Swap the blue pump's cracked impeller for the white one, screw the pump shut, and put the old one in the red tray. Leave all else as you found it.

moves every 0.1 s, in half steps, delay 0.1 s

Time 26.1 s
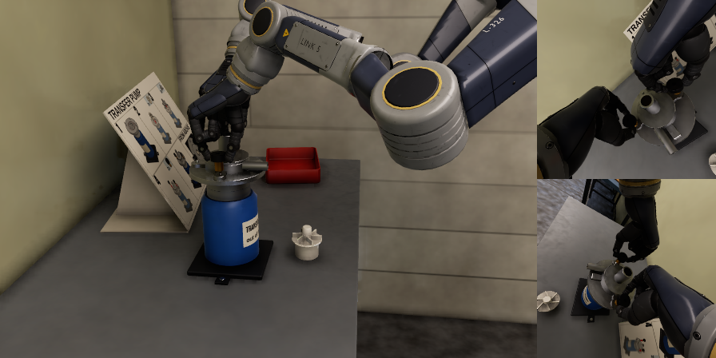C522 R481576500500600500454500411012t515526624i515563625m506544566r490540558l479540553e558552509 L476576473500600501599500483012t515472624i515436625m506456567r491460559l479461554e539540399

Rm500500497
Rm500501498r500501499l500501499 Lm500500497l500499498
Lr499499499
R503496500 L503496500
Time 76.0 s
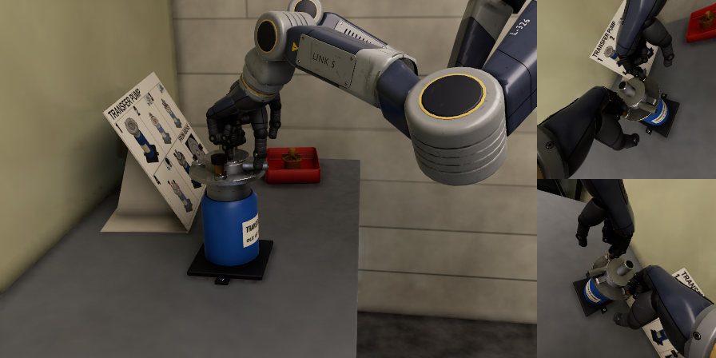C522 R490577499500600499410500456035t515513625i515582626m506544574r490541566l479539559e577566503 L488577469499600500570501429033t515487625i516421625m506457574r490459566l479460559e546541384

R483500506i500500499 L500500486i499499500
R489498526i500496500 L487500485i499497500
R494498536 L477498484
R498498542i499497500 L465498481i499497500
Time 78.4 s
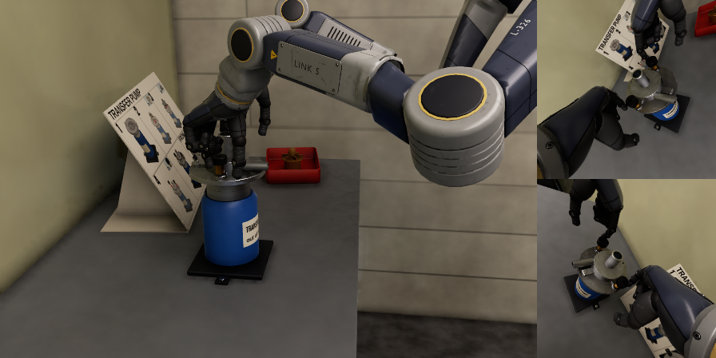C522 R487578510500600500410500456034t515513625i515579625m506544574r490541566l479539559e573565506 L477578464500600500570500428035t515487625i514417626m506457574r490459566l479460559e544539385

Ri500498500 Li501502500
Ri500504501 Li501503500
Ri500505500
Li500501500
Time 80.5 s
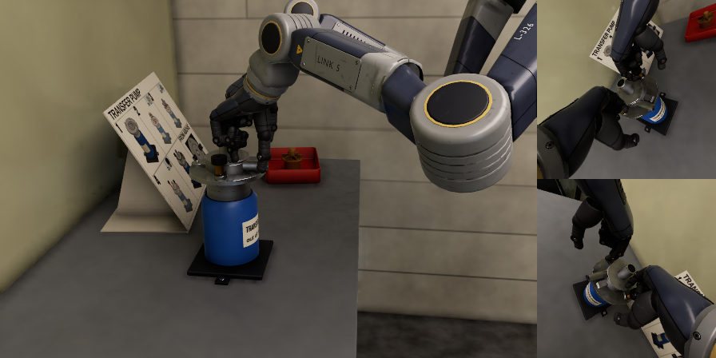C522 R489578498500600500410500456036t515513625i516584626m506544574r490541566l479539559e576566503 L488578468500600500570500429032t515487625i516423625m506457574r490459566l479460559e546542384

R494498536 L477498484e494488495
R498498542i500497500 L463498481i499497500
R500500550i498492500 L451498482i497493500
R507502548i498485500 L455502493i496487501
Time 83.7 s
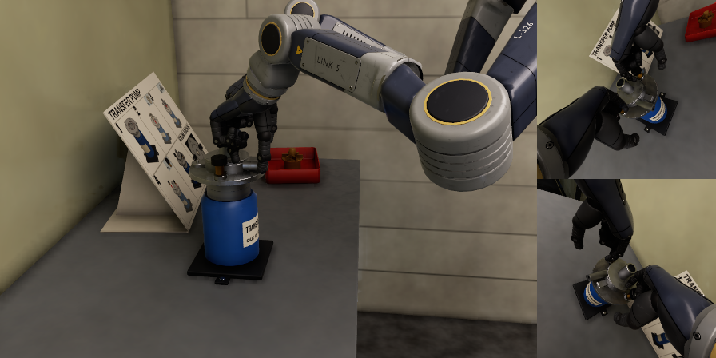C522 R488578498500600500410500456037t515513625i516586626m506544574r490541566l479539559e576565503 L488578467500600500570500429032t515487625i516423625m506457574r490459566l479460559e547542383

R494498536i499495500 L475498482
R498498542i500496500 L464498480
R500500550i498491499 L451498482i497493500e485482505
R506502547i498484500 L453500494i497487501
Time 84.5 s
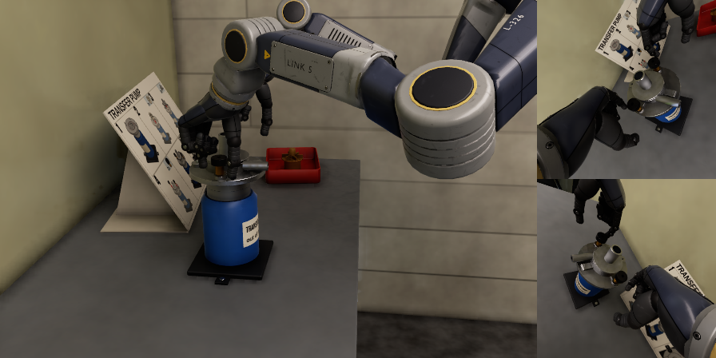C522 R488578512500600500410500456031t515513625i515574625m506544574r490541566l479539559e574566507 L477578465500600500570500428036t515487625i514416626m506457574r490459566l479460559e543538385

R500498497i500506501
Li501501500
hold
hold
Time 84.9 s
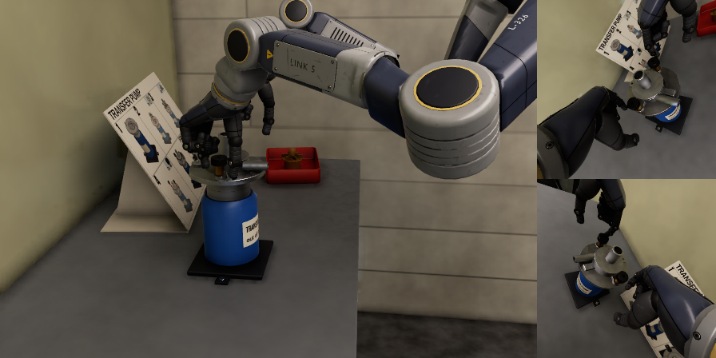C522 R488578511500600500410500456034t515513625i515579626m506544574r490541566l479539559e574565507 L477578464500600500570500429034t515487625i515419626m506457574r490459566l479460559e543538385

R501498501
hold
hold
hold
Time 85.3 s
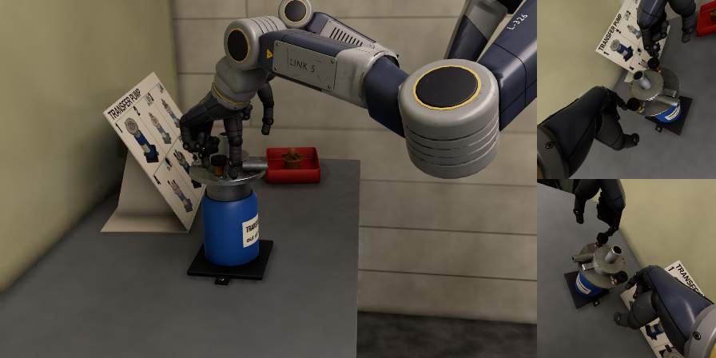C522 R488578511500600500410500456034t515513625i515580626m506544574r490541566l479539559e574565507 L477578464500600500570500429034t515487625i515419626m506457574r490459566l479460559e543538385

hold
R511498497 L503496508
R518498490 L508496515
R518498478 L519498521
R513498468 L530500520
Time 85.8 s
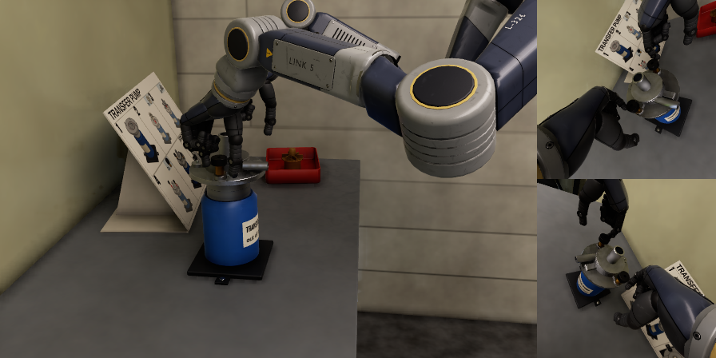C522 R490578510500600500410500456034t515513625i515580626m506544574r490541566l479539559e576566506 L478578466500600500570500429034t515487625i515419626m506457574r490459566l479460559e543539386

R509500456i501502500 L542500520
R501500449i501507500e502496480 L549498515i502507500
R494500453i501513501 L544500503i502512500
R486502465i500516501 L531502491i501512500
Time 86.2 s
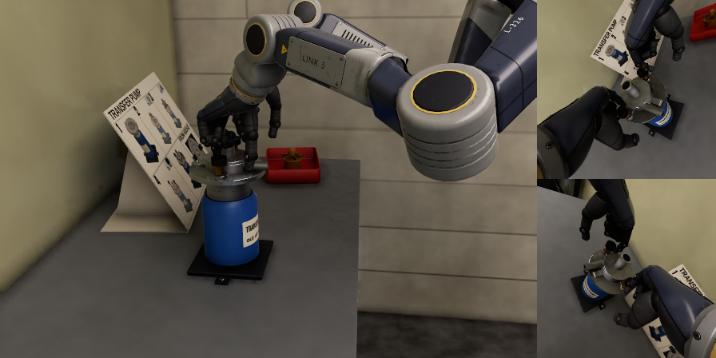C522 R492578502500600500410500456029t515513625i516571625m506544574r490541566l479539559e577567503 L486578470499600500570500429036t515487625i515416625m506457574r490459566l479460559e545541385

R481502485i500513500 L512502487i500503500
R485500508i500501500 L500500486i500499500
R489498526i499496500 L487498485i500497500e500490492
R494498536 L477496484
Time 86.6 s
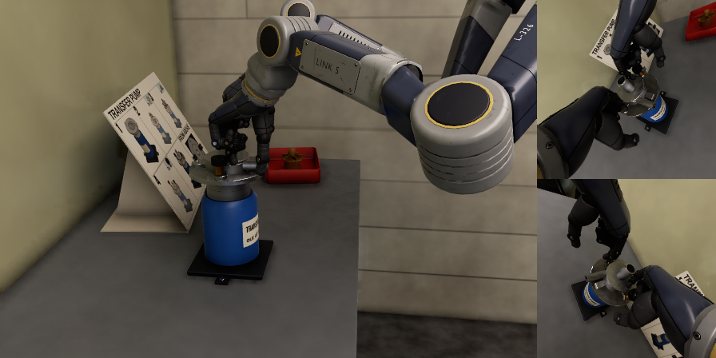C522 R488578500500600500410500456036t515513625i516584625m506544574r490541566l479539559e575565503 L487578467500600500570500429033t515487625i515422625m506457574r490459566l479460559e546541383

R498498542i499496500 L464498480
R500500550i498492500 L451498482i497493500
R506502547i498485500 L453500494i497487501
R515502536i500481500 L471502511i497486501
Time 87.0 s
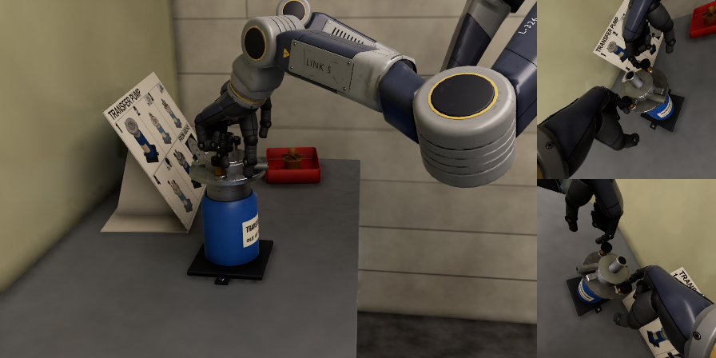C522 R487578506500600500411500455041t515513625i515593625m506544574r490541566l479539559e573564505 L481578462500600500570500428029t515487625i516429625m506457574r490459566l479460559e545539383

R523500516i502485500 L491498516i499496500
R523496496i501499500 L508496515i500501500
R518498475i500504500 L519496515i501503500
R512500464i500506500 L529500516
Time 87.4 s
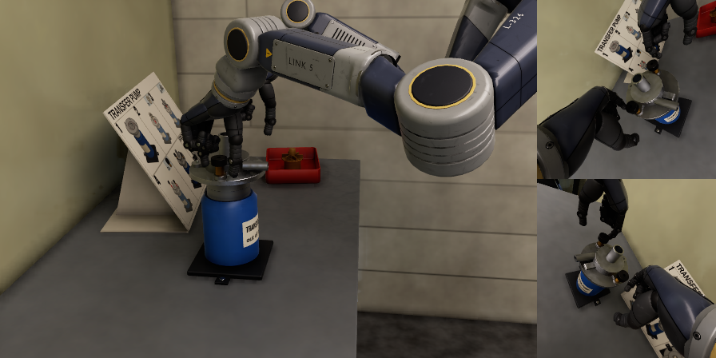C522 R490578511500600500410500456031t515513625i515574625m506544574r490541566l479539559e575566506 L477578466500600500570500428035t515487625i514417625m506457574r490459566l479460559e543538386

R506500459 L540502519i501504500e503504497
R501500452i501508501 L549500518i503508500
R494502456i501514502 L544500506i504514501
R486502468i500516502 L531500491i502513500
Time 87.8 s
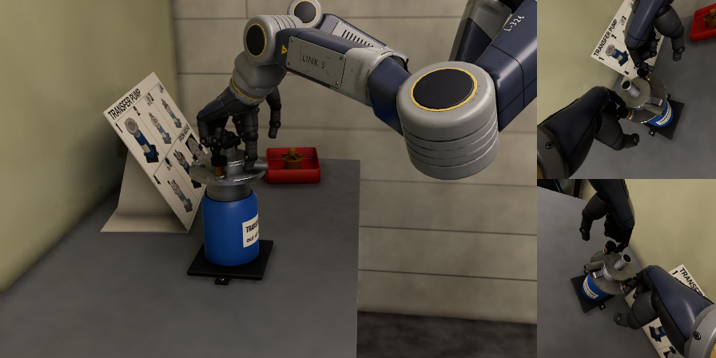C522 R492578502500600500410500456030t515513625i516571625m506544574r490541566l479539559e578567504 L486578470499600500570500429036t515487625i515416625m506457574r490459566l479460559e545540385

R481500485i499513500 L514500485i500504500
R485500505i499500500 L498500484i499498500
R488500524i499496500 L487500485
R493498537i500495500 L477498484
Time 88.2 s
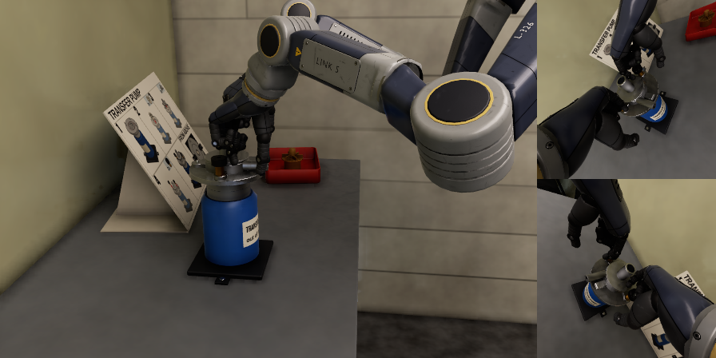C522 R488578499500600500410500455037t515513625i515585626m506544574r490541566l479539559e576566503 L488578467500600500570500429032t515487625i515423625m506457574r490459566l479460559e546541383

R498500542i500496500 L463498481i499497500
R501502548i499491499 L453500483i497493500
R507502548i498484499 L456502494i497486501
R515500539i499480499 L471502511i497486500
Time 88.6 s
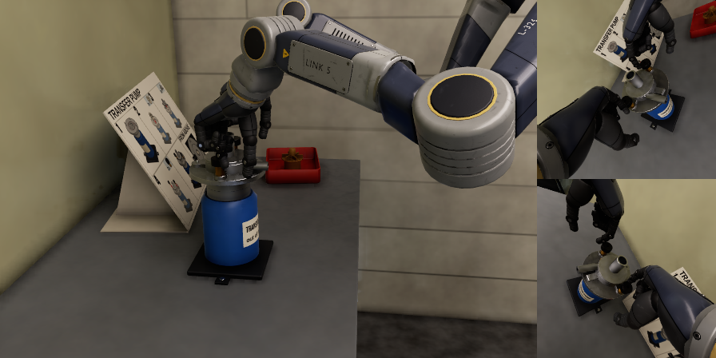C522 R486578507500600500411500455040t515513625i515592625m506544574r490541566l479539559e573565506 L480578462500600500570500429031t515487625i515425625m506457574r490459566l479460559e545539384

R523498516i501484499 L491496516i500497500
R523496496i500499501 L508496515i501502500
R518498475i500505501 L520498516e496496504
R512500464i500506501 L530500517
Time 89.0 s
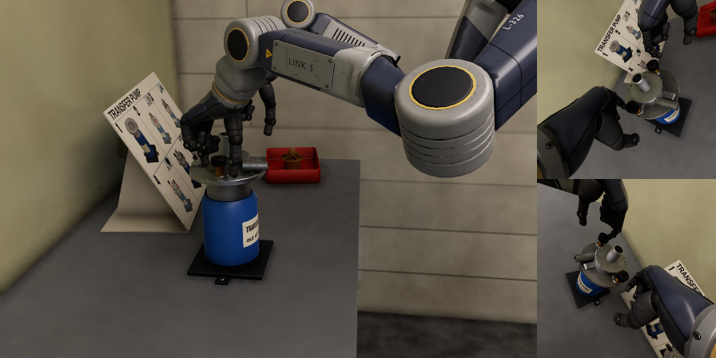C522 R490578511500600500410500456031t515513625i515574625m506544574r490541566l479539559e575566507 L477578466500600500570500428035t515487625i514418625m506457574r490459566l479460559e543539386

R506500459e507500481 L540500519i501504500
R501500452i501508501 L547500517i503508500
R493502455i501514501 L545500504i503514500
R485502467i500517501 L532500489i502513500
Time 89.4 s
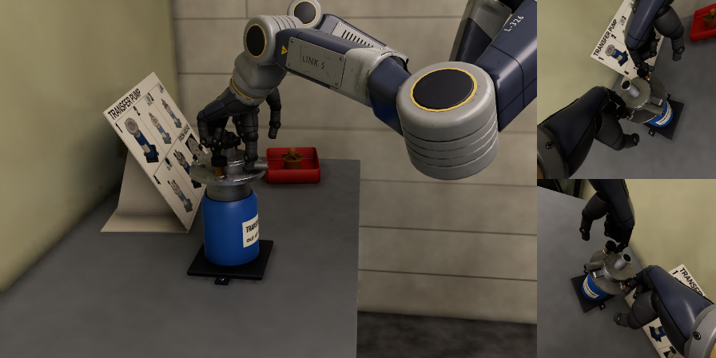C522 R492578502500600500410500456029t515513625i516570625m506544574r490541566l479539559e578567503 L486578470500600500570500429036t515487625i515416625m506457574r490459566l479460559e545540385

R480502484i500515500 L515502484i500504500
R482500505i499501500 L499502483i499498500
R488500524i499496500 L488498483i499496500
R494500536i499494500 L477496484
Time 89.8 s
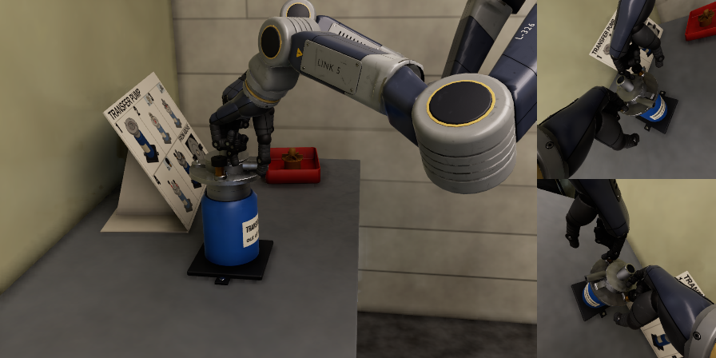C522 R487578499500600500410500455036t515513625i515585625m506544574r490541566l479539559e575565503 L487579466500600500570500429033t515487625i515422625m506457574r490459566l479460559e547541382

R500500544 L463498484
R504500551i499493500 L452498487i498494501
R510500551i498486500 L455500499i497488501e481482515
R514502546i498481500 L469502512i498489500e482484516
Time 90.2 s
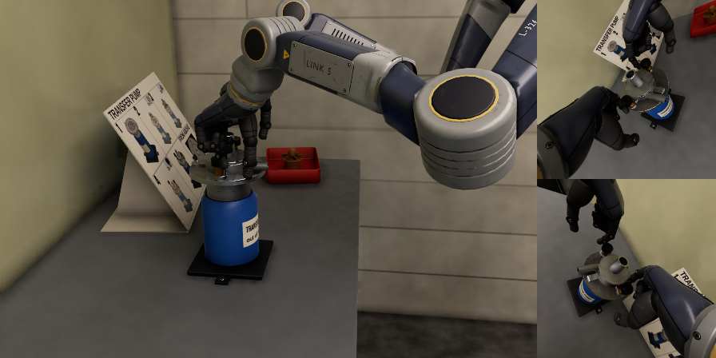C522 R487578505500600500411500454041t515513625i517594625m506544574r490541566l479539559e573565505 L481578462500600500570500429030t515487625i516427625m506457574r490459566l479460559e546540383

R518502528i500479500 L488498510i500497500
R513496507i500495500 L502494504i501501500
Ri500503500 Li501503500
Ri500506500
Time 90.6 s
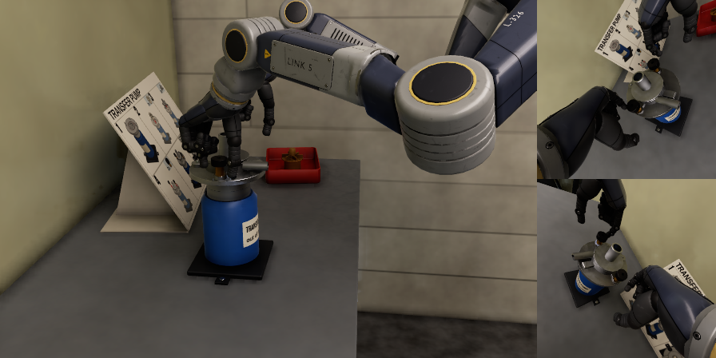C522 R489578512500600500410500456031t515513625i515575625m506544574r490541566l479539559e575565507 L477578465500600500570500428035t515487625i515418626m506457574r490459566l479460559e543538385

hold
hold
R473498497500486500500t500506500i500495500 L496500516500486500500t500496500i500505500
R450498486500472500500i500495500 L492500529500472500500
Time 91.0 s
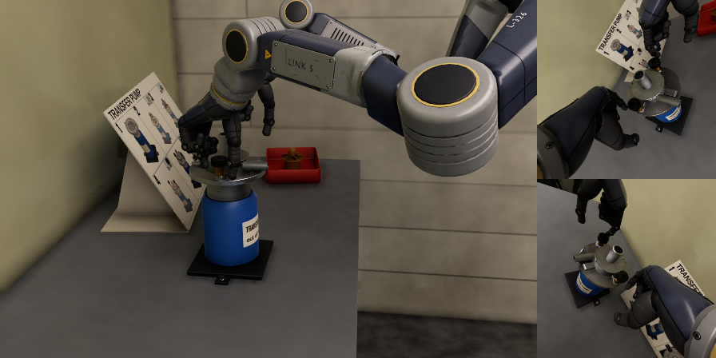C522 R489578511500600500410500456034t515513625i515580625m506544574r490541566l479539559e574565507 L476578464500600500570500429034t515487625i515420625m506457574r490459566l479460559e543538385

R454498470500468500500i500495500 L494500533500468500500t500496500i500505500
R472500457499468501500t500505499i500495500 L500498533499466501500t500496500i500505500
R496498458499468501500t500505499 L506498525499466501500t500496500i500505500
R512498467499468501500t500504500i500496500 L510498518500468500500t500496500i500505500
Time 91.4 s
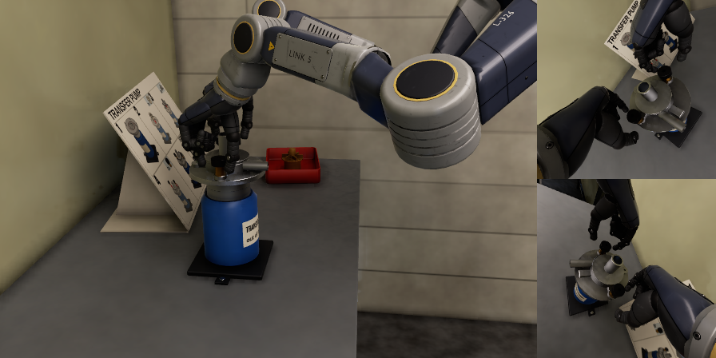C522 R479579503501600500425500434023t515520624i515573625m506544574r490541566l479539559e564558507 L475578471500600500586500449025t515482625i515427625m506457574r490459566l479460559e540538393

R511498483499466501500t500503500i500495500 L509498511500468500500t500495500i500505500e491498522
R507500493500466500500t500503500i500496500 L503498506499468501500t500495500i500505500e491496519
R501500501500468500500t500504500i500496500 L500500500500468500500t500495500i500505500
R501500501500470500500t500504500i500495500 L500500500500470500500t500494500i500505500
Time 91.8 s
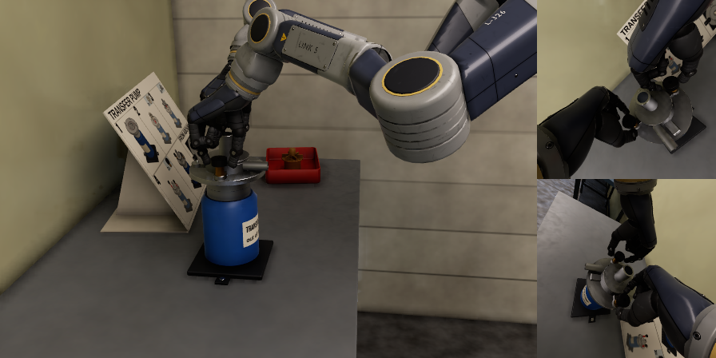C522 R481578500500600500441500419017t515524624i515568625m506544574r490541566l479539559e562556509 L476578473500600500595500469018t515477625i515432626m506457574r490459566l479460559e538538396

R501500501500482500500t500499500i500496500 L501498501500480500500t500499500i500505500
R503500500i500495500 L501498501i500506500
Ri501495500 Lt501493499i500504499
R503500500500504500500t500504499i501497499 L503500500499504501500t502486497i502510497m500500498r500500498l500500499
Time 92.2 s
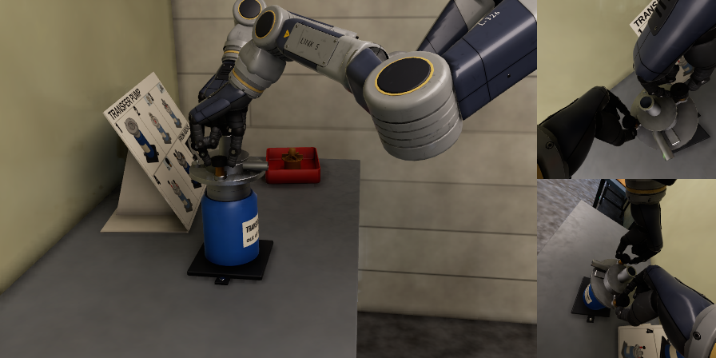C522 R480578500500600500453500411016t515523624i515564626m506544574r490541566l479539559e559554510 L476578473500600500599500484014t514476625i515437626m506457574r490459566l479460559e538538399

R503502503500524500500t500511498i501491497m500500498r500500498l500500499 L503500500500524500500t502480494i502515494m500500497r500500497l500500497
R503502503501546499500t501517496i502486495m500500497r500500497l500500497e528522477 L503500500500548500500t502479494i503516494m500500497
R501500501501566499500t502517496i503484495m500500497l501500497 L503498500500566500500m500500497r500500497l501500498
R501500501500578500500t504517496i503483494m500500497r499500497 L503498503500578500500t499481495i503517494m500500497r500500497l501499498e503484470
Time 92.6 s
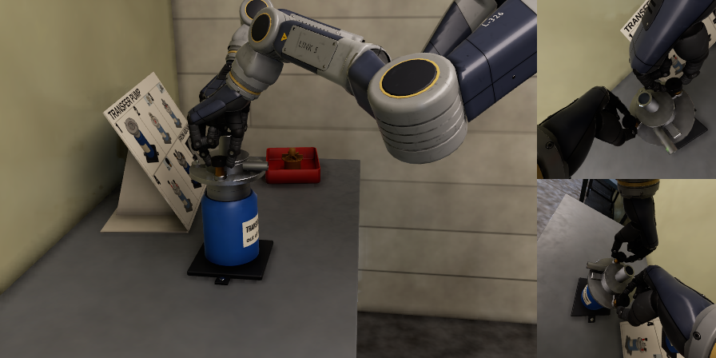C522 R481578500500600500439500421013t513526624i515563625m506544573r490541564l479539558e562556508 L476579473500600500594500466012t517473625i515437625m507457571r490459563l479460557e539538395

R500500503500582500500t507517496i502484495m500500497r499500497l501501497 L501498501500582500500t496483495i503518494m500500497l501499498
R502500504500582500500t510517496m500500497 L500498500501582501500m500500497r500500497l500500498
R503500500501572501500t511516496m500500497r500500497l500500498 L500498500501572501500m500500497l500500498
R504500498503558500500i501485495m500500497l500500498 L500498500501558501500t494482494m500500497r500499497l500500498
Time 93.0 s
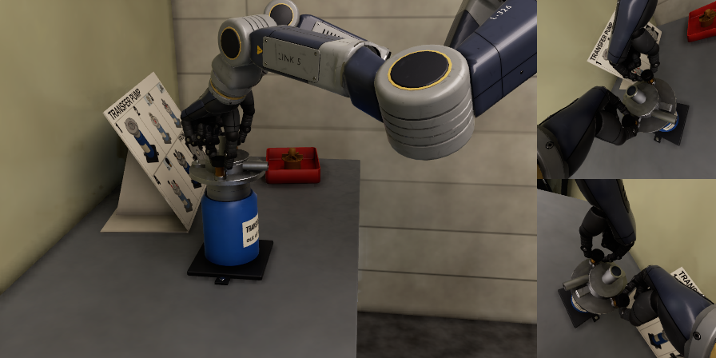C522 R480578501500600499403500476011t509527624i517562625m507544568r490541560l479540554e573563501 L476579473500600500553500415011t520473625i516438625m507456567r490459559l479460554e538535392

R503500497501534499500t512516496m500500497r500501497l500500498 L500498500503534500500
R503500500500512500500 Lt490482494m500499497l500499499
Rt513517496m500500497r500501498l500501499 Lr499499498l500499499
R503500500
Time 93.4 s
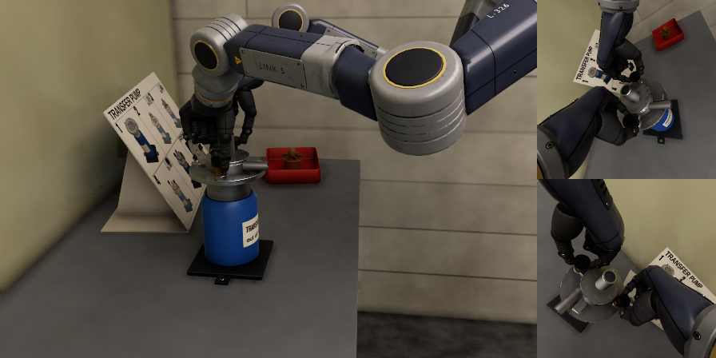C522 R480578501500600500400500496012t510527624i517563625m507544565r490541558l479540552e574563500 L476579473500600501535501406012t520473624i515437625m507456564r490458557l479459552e538535394

Rt510513497i501488496r500501499 Lt493486496i502513496r500499499
Rt502504499i501496499m500500501r500500501 Lt498495499i501504499r500500501
R503498494t498499500i500501500m500500502l500499501 L503496503t501501500i500499500m500500501l500500501
Rt498498500i500502500 L503496503499502499500t501502500i500498500r500501501
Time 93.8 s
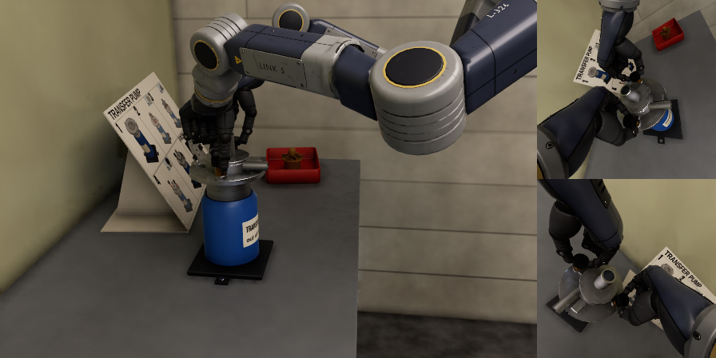C522 R480578501500600500400500497012t512526624i516563625m507544563r490542557l478541552e574563500 L476579473500600501535501406013t519474625i515437625m507455563r490458556l478459551e538535394

R503496497500500500500t500497500i500503500 L504494501t500503500i500496500
R503482500t501496500i501504500 L504482501t499504500i500495500
R504466501t503489500i500513500m500499504r500499503l501500502 L504464498500498503500t497510500i500485500m500499503r500501504l501502503
R509454508502494504500t504482500i499520500m500500506r500499504 L507446490502490507500t496517500i500480500m500501507l500501503e499482475
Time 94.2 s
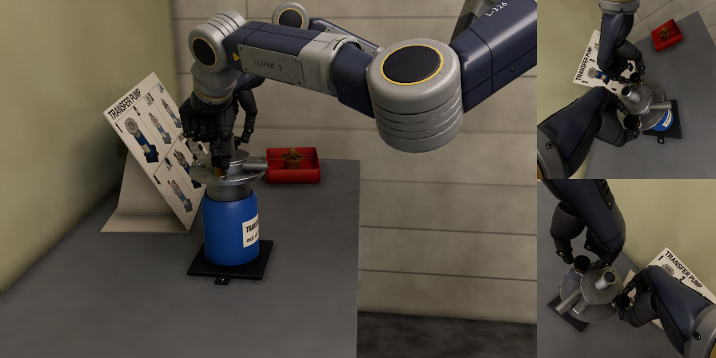C522 R480576500500600500400500497019t510522624i517568625m507544565r490541558l478540553e573562499 L476576473500600500534500406020t520478625i515432625m507455564r490459558l478459552e537533393

R516448518503488511500t504477500i499525500m500500506l501499505 L512438478505482510500t497523500i500476500m500502508e510486457
R534456537505484515500t502484500i499518500m500500505r500500502 L520444456506476514500t498517500i500483500m499501506r500500502l500500502e528500438
R551470556506482517500t501492500r500500502l500500503 L529454434508474515500t498509499m499500503r500500502e546512425
R560484567505480518500r500500502l500500502 L534472423509472517500m500499502r500500502l500500502
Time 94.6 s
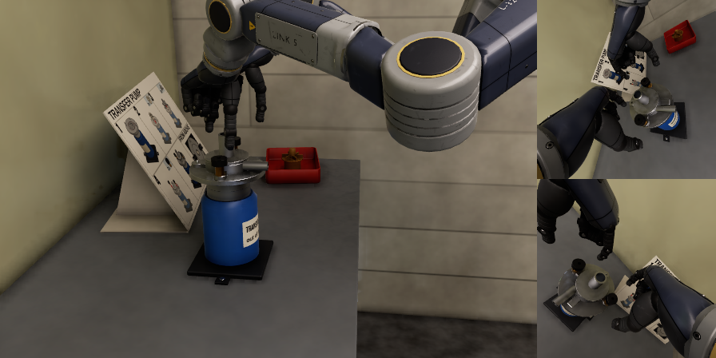C522 R484567505493600502401493489054t514500624i515594626m507544572r490540562l479539557e574564501 L478565468492600503545506411054t516500625i515407626m507457572r490460562l478460555e540532384

R563494570505478518500m500500501r500500502 L534488417509472517500m500500501r500500502
R563504573505478518500r500500502l500500501 L534502417508472515500m500500501r500500502l500500502
R560508570505478518500r500500502 L533510418505472515500r500500502e591546453
R553508563506482517500 L530516424505474515500r500500502e592546466
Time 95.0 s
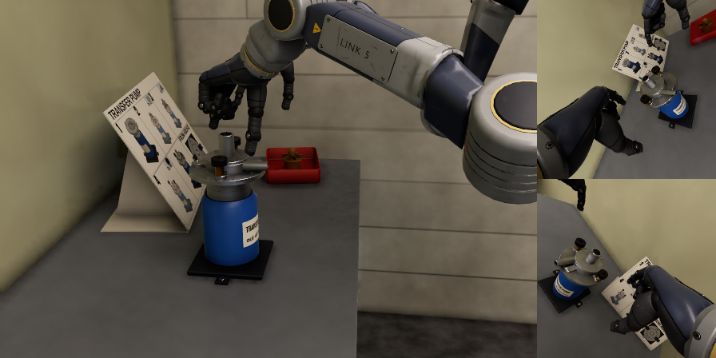C522 R496565520478597504406480473057t514498624i515596626m507543574r490540565l479539559e585571509 L484561450479597506561519423057t515503624i515405625m506457574r490460564l478460558e557541369

R546506554505486513500 L529520434506478514500l501500501
R534506537503488508500 L521522454505484510500l501501501
R520504522502492507500 L511518474503488506500
R509502511 L504512490500494503500
